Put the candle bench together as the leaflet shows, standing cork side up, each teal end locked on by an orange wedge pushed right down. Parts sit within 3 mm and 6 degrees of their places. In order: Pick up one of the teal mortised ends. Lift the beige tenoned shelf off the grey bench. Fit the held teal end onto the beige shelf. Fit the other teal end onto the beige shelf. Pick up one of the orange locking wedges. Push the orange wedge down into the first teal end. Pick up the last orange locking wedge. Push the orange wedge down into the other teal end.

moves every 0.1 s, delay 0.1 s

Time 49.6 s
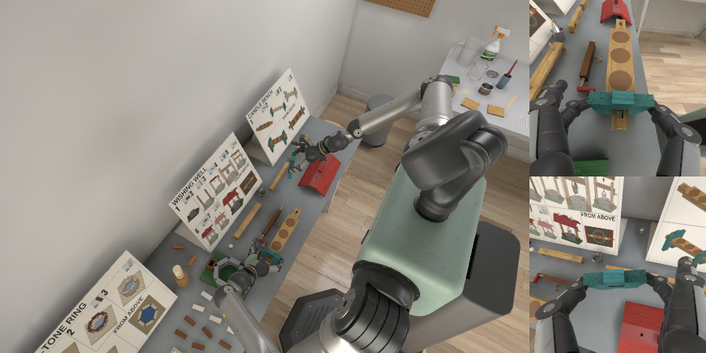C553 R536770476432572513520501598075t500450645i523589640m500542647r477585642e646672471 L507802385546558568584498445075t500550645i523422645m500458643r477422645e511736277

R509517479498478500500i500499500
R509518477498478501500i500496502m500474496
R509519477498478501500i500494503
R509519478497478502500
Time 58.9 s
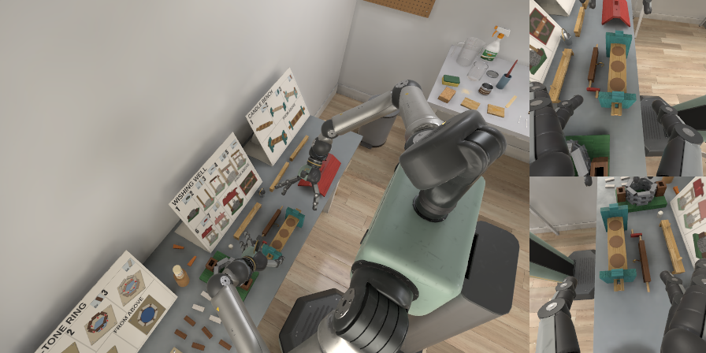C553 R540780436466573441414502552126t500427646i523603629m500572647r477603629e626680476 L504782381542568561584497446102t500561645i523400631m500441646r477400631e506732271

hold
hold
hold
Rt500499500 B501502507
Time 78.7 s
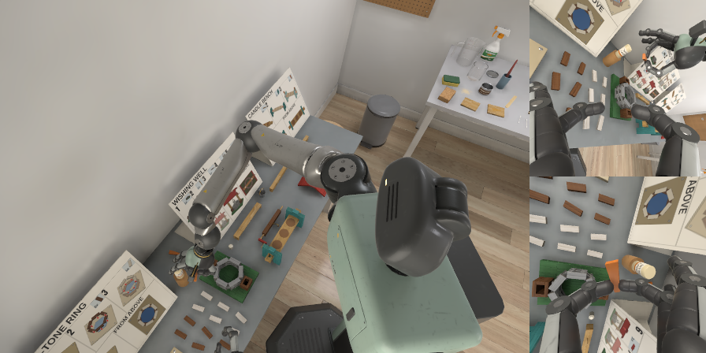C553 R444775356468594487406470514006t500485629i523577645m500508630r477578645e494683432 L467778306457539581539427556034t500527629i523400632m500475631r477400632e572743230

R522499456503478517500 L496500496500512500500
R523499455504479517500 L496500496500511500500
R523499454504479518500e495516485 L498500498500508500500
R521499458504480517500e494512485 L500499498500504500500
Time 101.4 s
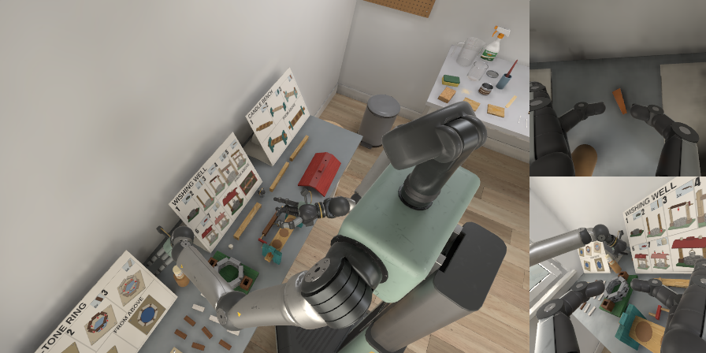C553 R514763404402513486494547588034t500474629i523602629m500525631r477603629e632715458 L410809393461590519560509579032t500526629i523400631m500476631r477397629e483727315

hold
L501500500
hold
hold
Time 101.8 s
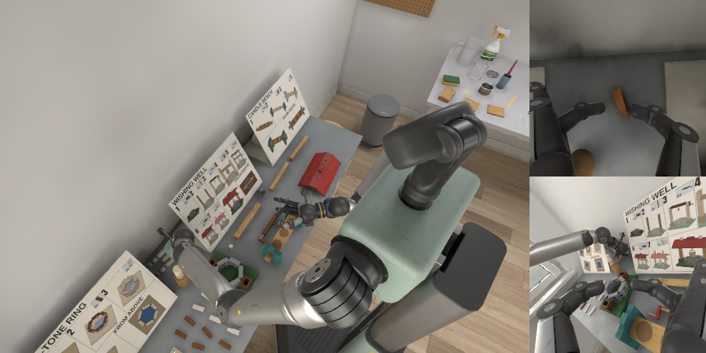C553 R515763403402513486494547588034t500474629i523602629m500525631r477603629e632715458 L410811393461590519560509579032t500526629i523400631m500476631r477397629e483727316

hold
L501502498
L502506498
L502509498
L502510499
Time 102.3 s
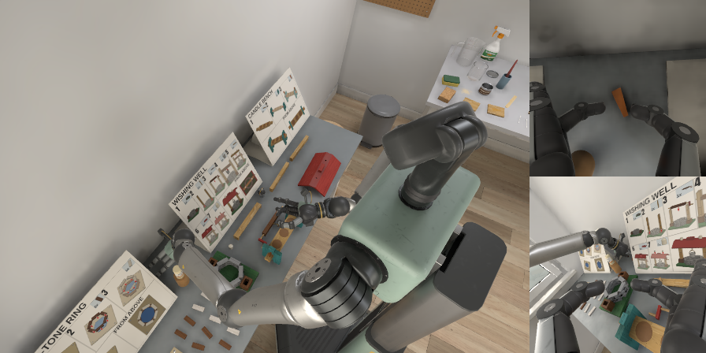C553 R515763403402513486494547588034t500474629i523602629m500525631r477603629e632715458 L410813393461590519560509579032t500526629i523400631m500476631r477397629e484728316

L501509498
L501507499
L501505500
L501503500
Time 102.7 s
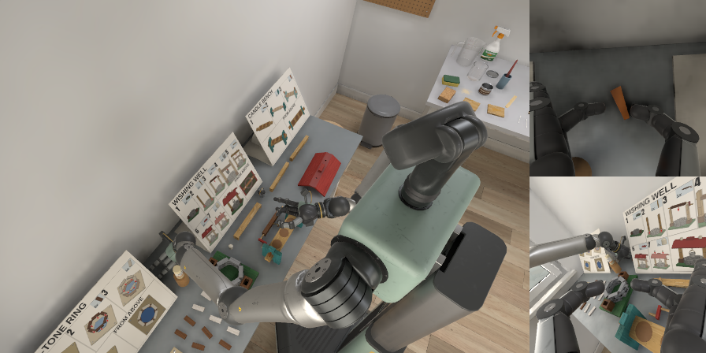C553 R515763404402513486494547588034t500474629i523602629m500525631r477603629e632715458 L410817392461590519560509579032t500526629i523400631m500476631r477397629e484728318

hold
hold
Lt500501502
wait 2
Lt500498502i500498498m500504500
Lt500496501m500505499
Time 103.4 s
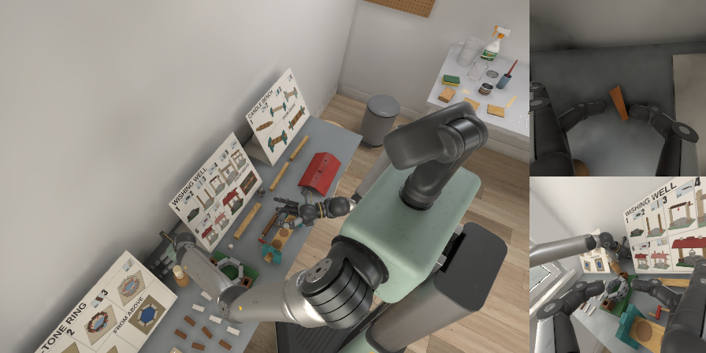C553 R515763403402513486494547588034t500474629i523602629m500525631r477603629e632715458 L410817393462590519560509579031t500525628i523400631m500476631r477397629e484727318

Lm500505500
Lt500497501m500505500
Lt500498501m500505500
Lt500498501m500505500
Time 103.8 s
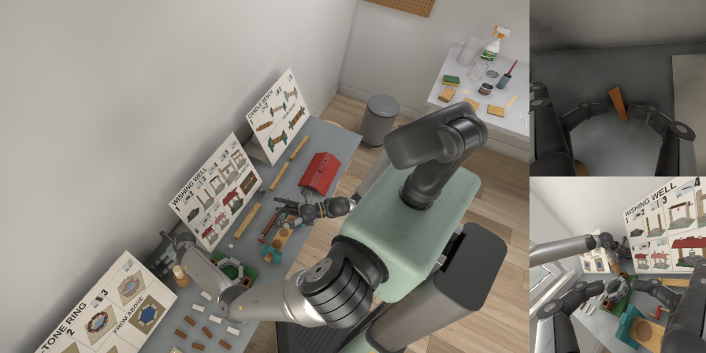C553 R515763404402513486494547588034t500474629i523602629m500525631r477603629e632715458 L410817393462590519560509579022t500521628i523400632m500481631r477397629e484727319

Lt500497501m500505500
Lt500497501m500505500
Lt500496501m500505500
Lt500496501
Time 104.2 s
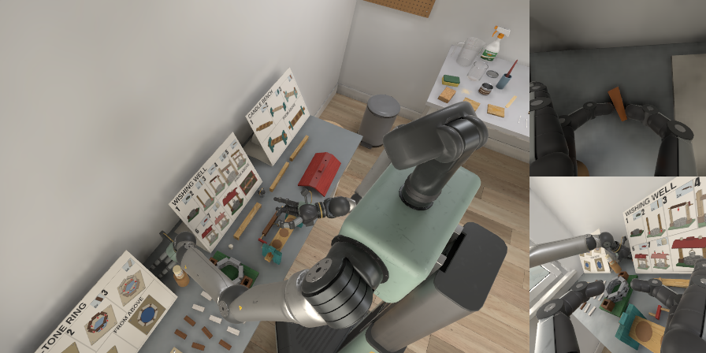C553 R515763404402513486494547588034t500474629i523602629m500525631r477603629e632715458 L410817393462590519560509579014t500519628i523400632m500487631r477397629e484727319

hold
Lt500496501
Lt500500499m500503499r500501501
Lt500499499i500499499m500506497r500504504
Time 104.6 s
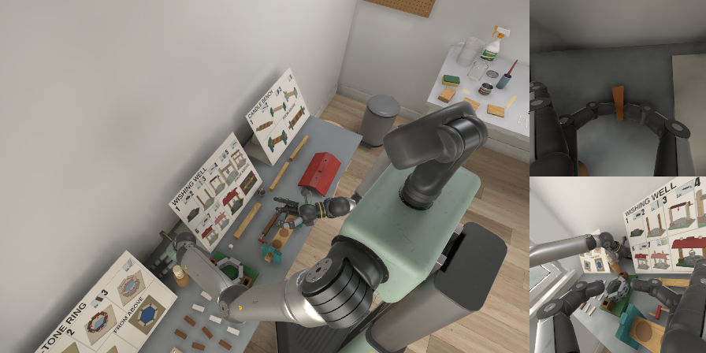C553 R515763404402513486494547588034t500474629i523602629m500525631r477603629e632715458 L410817393462590519560509579008t500515629i523400632m500490631r477397629e484727319

Lt500498498i500503503m500509495r500506505
Li500506505r500506505
L501500498t500495499i500507505m500508496r500506505
L502499499i500506505r500506505
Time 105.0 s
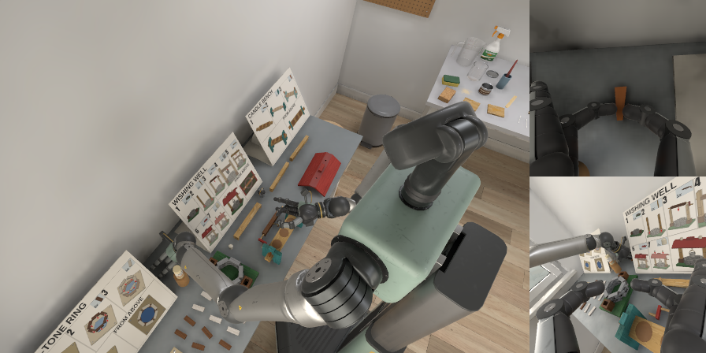C553 R515763403402513486494547588034t500474629i523602629m500525631r477603629e632715458 L410817393461590519560509579006t500516628i523403634m500492630r477400632e484727319

L502494499i500505503r500506505
L501488499i500505503m500509495r500508506e496498494
L500481499t500496498i500505503m500508496r500508506
L500473499t500498499i500505503m500504498r500504503
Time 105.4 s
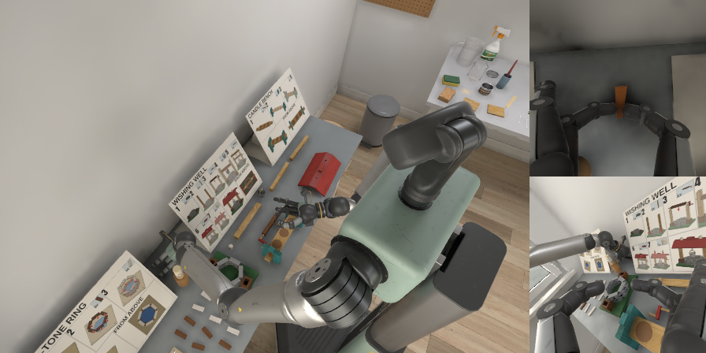C553 R514763403402513486494547588034t500474629i523602629m500525631r477603629e632715458 L410815393461590519560509579006t500515629i523411640m500492631r477406637e484728317

L501468499501500501500i500502501m500503498r500500499
L501465498501500502500i500499499r500497497
L501464498502500503500i500497498r500496497
L502463498503500504500i500497498r500494496e500500485
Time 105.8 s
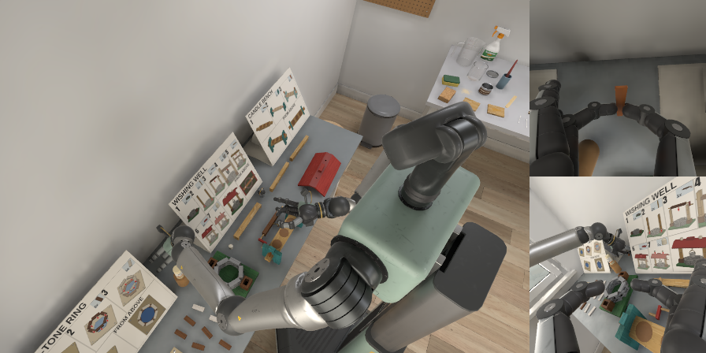C553 R515763403402513486494547588034t500474629i523602629m500525631r477603629e632715458 L410802392460589520560509579006t500515629i523414642m500492631r477411640e483728311

L504463496503501505500m500504498e500500482
L508465495503502505500t500496498i500501500m500505497r500497497e502501480
L512468493504503506500i500502501m500506497r500500499
L516470491504504506500i500503502r500501501
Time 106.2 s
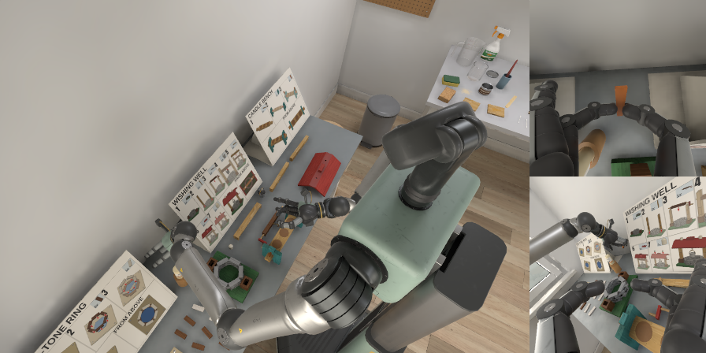C553 R514763403402513486494547588034t500474629i523602629m500525631r477603629e632715458 L412787391454585524561510579006t500515629i523412640m500492631r477406637e484729302

L520474489504505506500r500506504e516507473
L524477488505507506500i500502501e518506469
L531483490506508507500m500505497r500501500
L537488494506509507500m500505498
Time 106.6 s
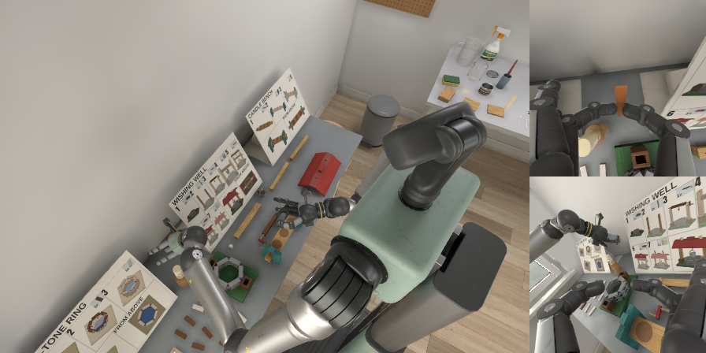C553 R514763403402513486494547588034t500474629i523602629m500525631r477603629e632715458 L420775387449579534566510575006t500515629i523415642m500492631r477413641e490731289

L544495500507510507500t500497498i500499499r500492494
L548499506508511507500i500498499
L553502510509512507500i500497499m500504498r500493495e508491472
L553503512510512508500t500498499i500496498r500493495e511495480
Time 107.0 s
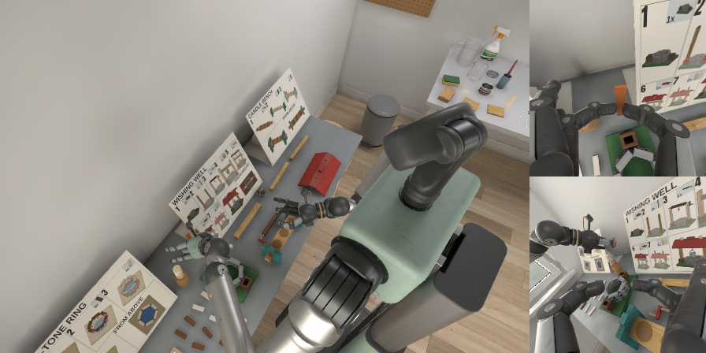C553 R515763403402513486494547588034t500474629i523602629m500525631r477603629e632715458 L438772387448570549575511565005t500515629i523415641m500492631r477413641e494727272

R500500500 L554503512510512508500i500496497m500503498r500492494e516501486
R500502500501498499500 L554503512510512508500i500495497r500492494e520506491
R500505501503496498500 L554503512510512509500i500494496e523508494
R500508503505494497500 L553503512510512509500t500499499i500495496r500493495
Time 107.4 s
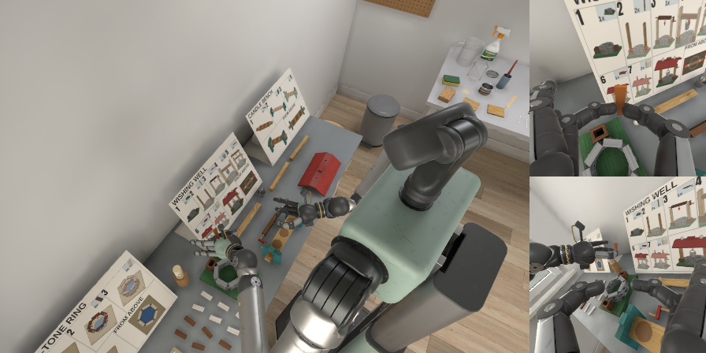C553 R514764403402514485493546588034t500474629i523602629m500525631r477603629e631715459 L461774392452556567585511552005t500515629i523410639m500492631r477408638e500727265

R500511503507492496500 L552504513509512508500i500496497
R499513503508490495500 L553504513509512508500
R499513504508490494500 L549503512509511507500t500498499r500498498
R499511504508491494500 L544503510508510506500t500497499i500501501m500503498r500500499
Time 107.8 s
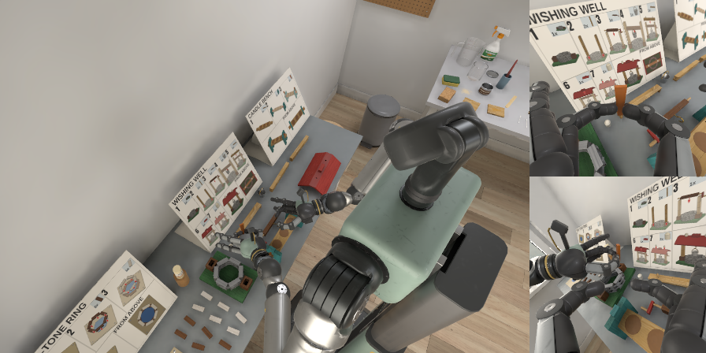C553 R514769405405521476485539591034t500474629i523602629m500525631r477603629e630710462 L484775398460540582591516537005t500515629i523404634m500492631r477402633e510731264

R500509502506493496500 L534502508507508505500i500503502m500504498r500502502
R500506501504495497500 L523501505505506504500i500504503r500506504
R500503500502497498500 L514500502r500506505e499501502
L505500500r500501501e497500501
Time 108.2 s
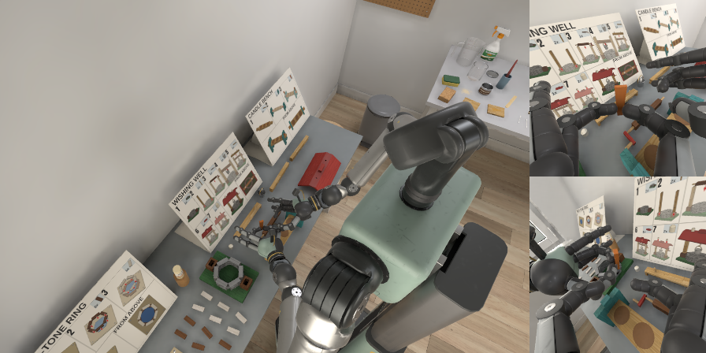C553 R514773406410530468478531592034t500474629i523602629m500525631r477603629e628706466 L500776402468529590594520527005t500515629i523406636m500492631r477403634e515733265

R500500499 Lm500503498
Lt500498499i500499499r500494496
Li500498499m500503499r500496497
Li500498498
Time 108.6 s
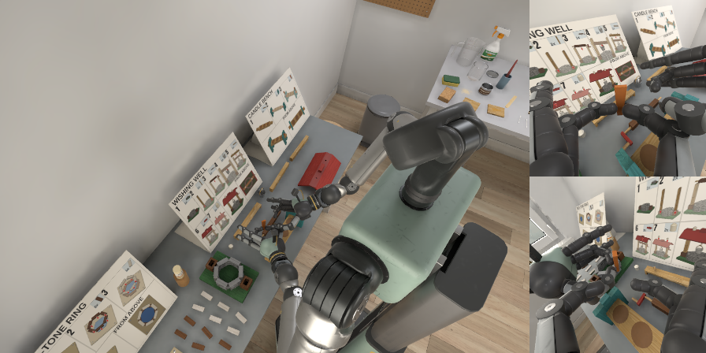C553 R514774406411531467477531592034t500474629i523602629m500525631r477603629e628706466 L501776402468529590594520527005t500515629i523408637m500492631r477405635e515733265

Li500498498
Lr500498498
Li500497498m500502499
R498497499501499500500t500505500m500496500e495497503 Lt500499499i500497498r500498498
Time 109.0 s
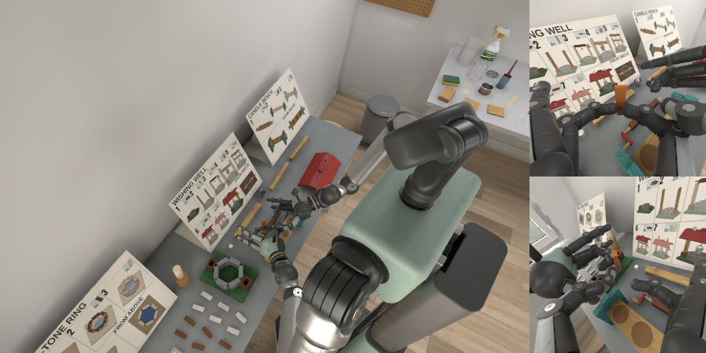C553 R514774406411531467477531592034t500474629i523602629m500525631r477603629e628706466 L501776402468529590594520527005t500515629i523405635m500492632r477402634e515733265

R495494500501497500500t500506500m500495500 Li500497498
R490490500501496500500m500495500 Lr500495496
R485488500502495500500t500501499m500498499 Li500498499
R483491498502495500500t500502498i500496503m500495497r500498502
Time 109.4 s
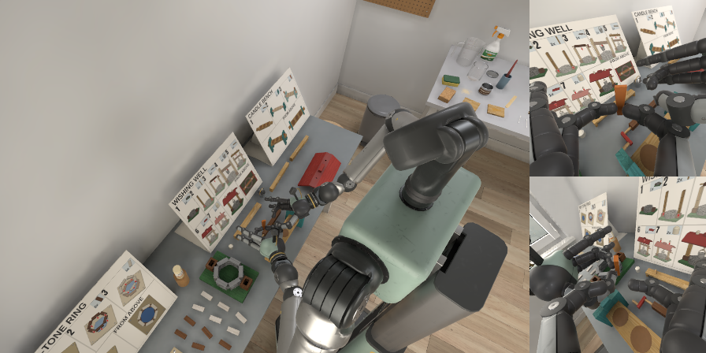C553 R511771406412531465474530592025t500478629i523602629m500521631r477603629e626704468 L501776402468529590594520527005t500515629i523402633m500492632r477404635e515733265

R485497496t500500499i500500499m500499500r500500499 Li500499499
R489501494t500499500i500501499m500498500 Li500499499r500499499
R493502495t500502500i500499501m500495499r500499501
R497501497t500500501i500502499m500500501r500502498 Lr500499499
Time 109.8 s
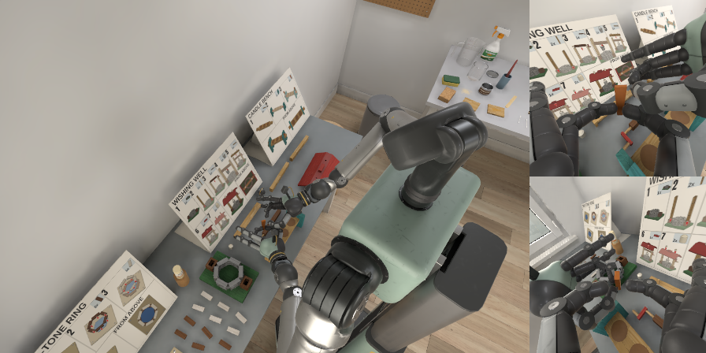C553 R505770405413532461470529591022t500479628i523601630m500518630r477600631e620704468 L501776402468529590594520527005t500515629i523401632m500492632r477400631e515733265

R499500499t500501501
Rr500504497
hold
Rm500501500
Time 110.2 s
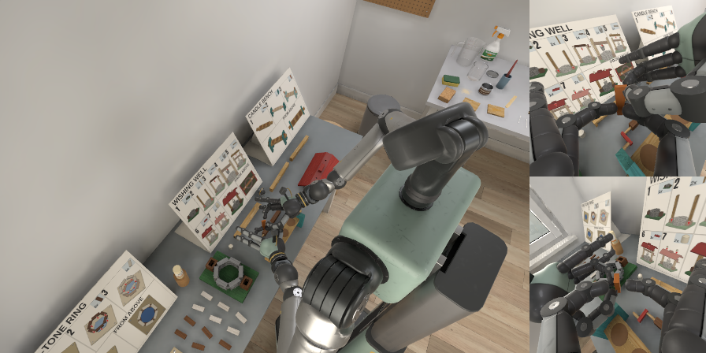C553 R504770405413532461470529591021t500479629i523603629m500517631r477600632e619705468 L501776402468529590594520527005t500515629i523400631m500492632r477401632e515733265

Rr500501499
hold
hold
R499500498t500504500m500496500
R498501498t500506500m500495500
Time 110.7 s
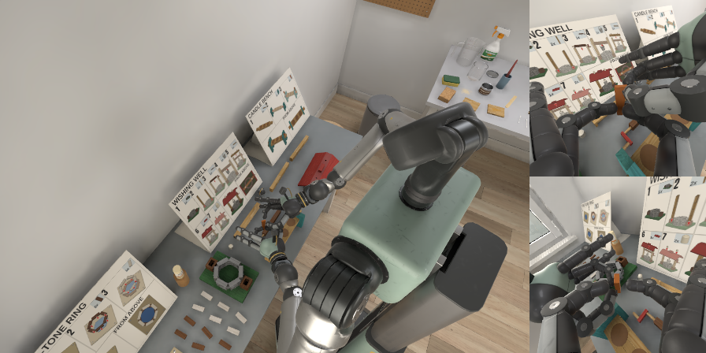C553 R504770405413532461470529591021t500480629i523603629m500518631r477603629e619705468 L501776402468529590594520527005t500515629i523400631m500492632r477401632e515733265

R498501498m500495500
R498500498t500504500m500495500
Rt500503500m500495500
R499500499t500503500m500495500
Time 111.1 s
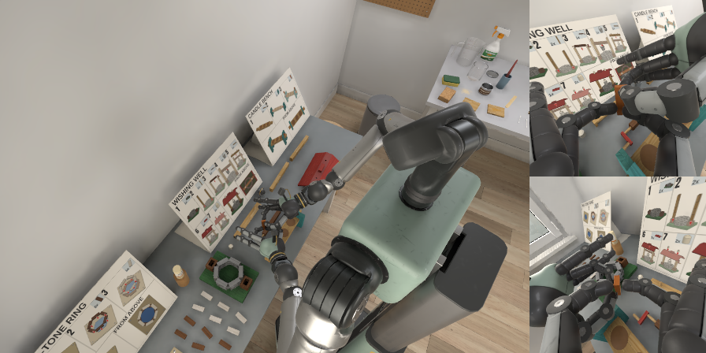C553 R502771404413532461470529591010t500485630i523603629m500512631r477603629e618705467 L501776402468529590594520527005t500515629i523400631m500492632r477401632e515733265

Rt500504499m500495500
Rt500502499m500498500
Rt500501498i500499501m500497498r500499501
Rt500503497i500496503m500493495r500495505
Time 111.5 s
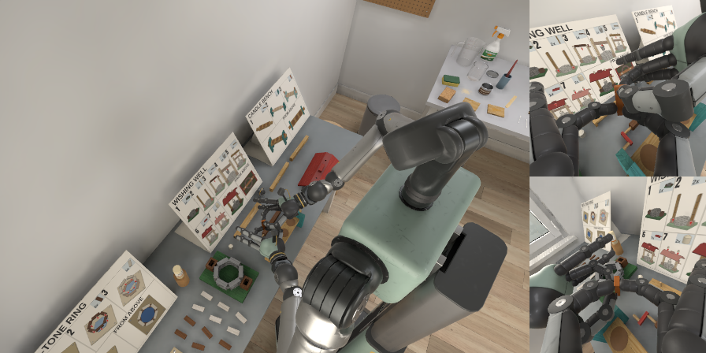C553 R502771404413532461470529591005t500487630i523603629m500509631r477602629e618705467 L501776402468529590594520527005t500515629i523400631m500492632r477401632e515733265

Rt500506495i500493506m500489492r500494505 Lt500499500
Rt500510493i500494505m500484489r500494505 L501500499t500499500m500501500r500499499
R501500499t500511494i500494505m500483489r500493505 Lt500501500m500499500r500499500
Rt500511494i500494505m500482489r500495503
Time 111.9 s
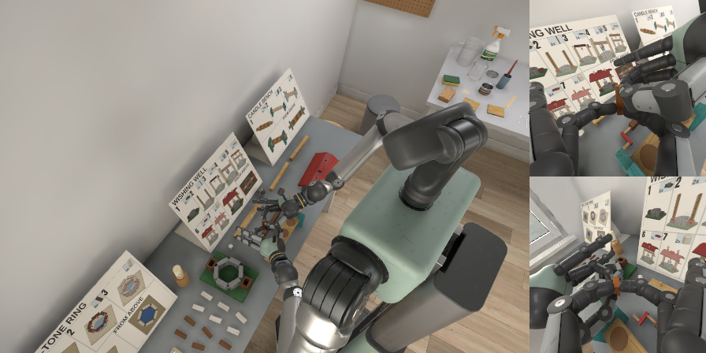C553 R502771404413532462470529591003t500488628i523597634m500508629r477594636e618706467 L501776402468529590594520527005t500515629i523400631m500492632r477401633e515733265

R501499499i500493505r500497502 Lt500502500m500498500
R501499500m500482488 L501498496t500503500m500496500
Rr500502499 L503496492t500505500i500499499m500492500r500498498
R503498501 L504495487500501500500t500508499i500498498m500490499r500497498
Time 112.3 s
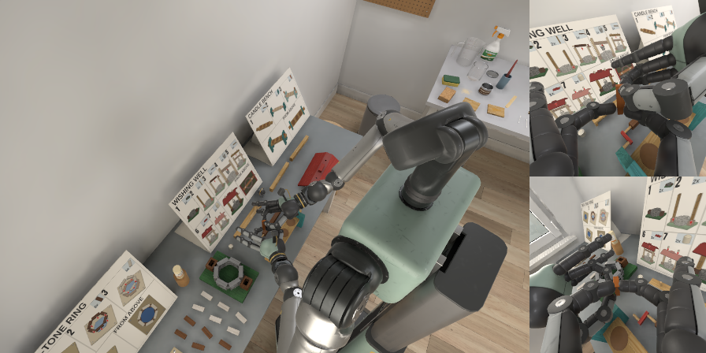C553 R502771404413532461470529591002t500488628i523587641m500508630r477587642e618706467 L501776401468529590594520527010t500517629i523400631m500489632r477401632e515733264

R506497502e502494504 L504494483t500510500m500489499
R511496505501499500500 L500492479497502499500t500507501
R516496508502498501500 L496492476494504498500t500503500i500499499
R522498513505494504500 L489492476492507496500t500499500
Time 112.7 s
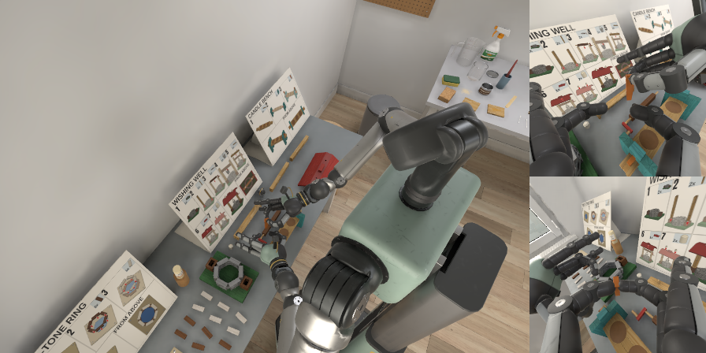C553 R506770406414532461469528591002t500488628i523586642m500508630r477589640e619703469 L502773393471532590595520524030t500526629i523398630m500478631r477398629e512729258

R526501519508491507500 L483493477490509495500
R529505525512487509500 L478492478488510495500
R532509528515484511500e514482507 L477493478487511495500
R534510530516483513500e510483506 L476493478487511494500
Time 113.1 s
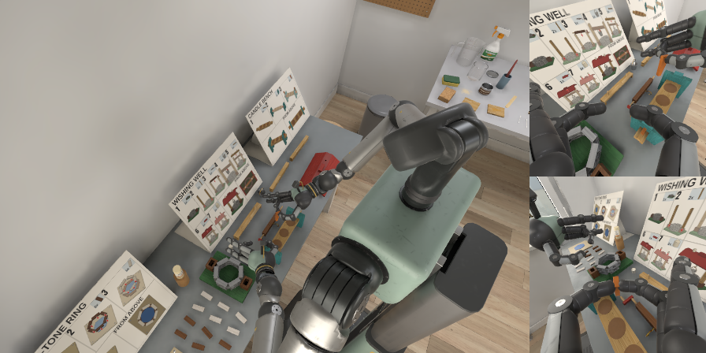C553 R517771415417530453453511588002t500488628i523586642m500508630r477589640e628698471 L494771384485547587598516508030t500525629i523398629m500477631r477398630e496713250

R535511531516482514500e508487504 L476492478487511494500
R534511530515482515500e504491503 L476493478487511495500
R534511531515482516500e500495502 L476493478487511495500
R531511527513484516500e497498501 L479494480488509495500
